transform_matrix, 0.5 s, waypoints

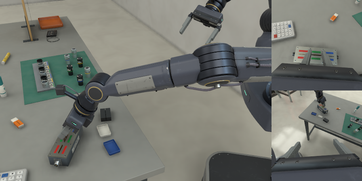R 393 -57 260, 44 60 -67, 88 -45 17, 110. L 777 386 74, 60 5 -80, 8 -100 -1, 34. Camera 414 952 641, 18 -82 -55, -98 -21 0
right matrix: 0.203 0.876 0.438 0.393 0.659 -0.453 0.601 -0.057 0.724 0.166 -0.669 0.260; gripper: 0.110
left matrix: 0.799 0.079 0.596 0.777 0.060 -0.997 0.052 0.386 0.598 -0.006 -0.801 0.074; gripper: 0.034

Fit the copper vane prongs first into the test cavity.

right matrix: 0.202 0.876 0.438 0.393 0.659 -0.453 0.601 -0.057 0.725 0.167 -0.668 0.260
left matrix: 0.799 0.079 0.596 0.777 0.060 -0.997 0.052 0.386 0.598 -0.005 -0.801 0.072; gripper: 0.023
